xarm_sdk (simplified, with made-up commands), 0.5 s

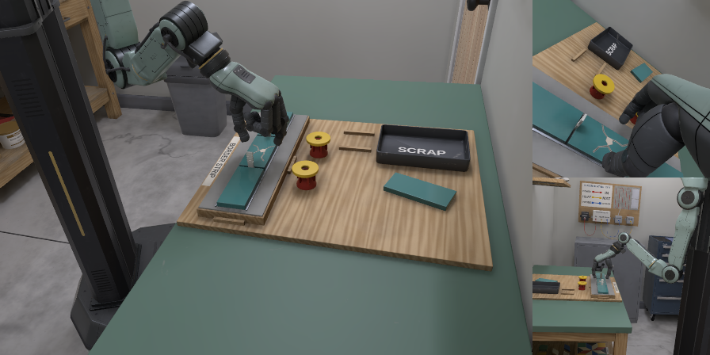R 389 -332 80, 1 0 -100, 90 -45 1, 34, tips 20 20 149, 20 93 150, 8 53 89, -13 48 80. Camera 328 -1161 555, 6 82 -57, 99 -13 -7
arm.set_servo_cartesian([388.5, -332.1, 80.3, 179.6, -0.1, 63.5])
arm.set_gripper_position(247)
arm.move_thumb(19.7, 20.2, 149.0)
arm.move_index(19.7, 92.8, 150.4)
arm.move_middle(8.2, 52.7, 89.3)
arm.move_ring(-13.3, 48.3, 79.6)

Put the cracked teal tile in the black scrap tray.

arm.set_servo_cartesian([383.9, -330.8, 57.7, 179.4, -0.1, 65.7])
arm.set_gripper_position(318)
arm.move_thumb(19.7, 13.3, 149.0)
arm.move_index(19.7, 98.3, 150.4)
arm.move_middle(8.2, 52.7, 89.4)
arm.move_ring(-13.3, 48.7, 79.6)
